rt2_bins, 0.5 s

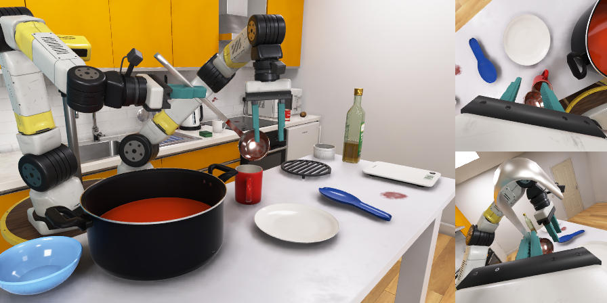R 512 86 1335, 22 97 -6, 94 -23 -24, 2. L 624 222 1220, 7 2 -100, -71 -70 -6, 50. Camera 1145 -448 1408, -68 68 -26, 70 71 1

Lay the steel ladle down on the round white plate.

0 142 155 159 66 99 139 255 131 193 168 113 95 137 139
